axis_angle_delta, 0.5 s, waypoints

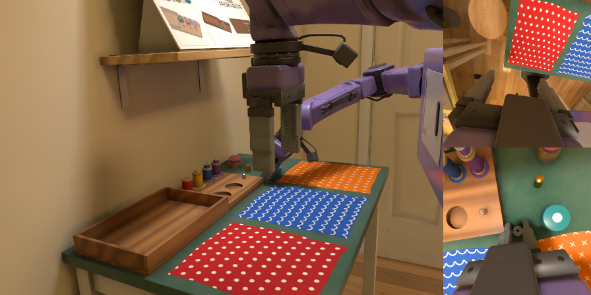R 502 -266 18, 49 -8 -87, -16 -99 0, 24. L 360 250 232, 0 0 -100, -17 -99 0, 94. Base. Camera 252 758 373, 34 -91 -24, -94 -34 -5

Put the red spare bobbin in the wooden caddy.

right position: 0.0 0.0 0.8; gripper: 1.7
left position: 0.0 0.0 0.0
base: 0.0 0.0 0.0
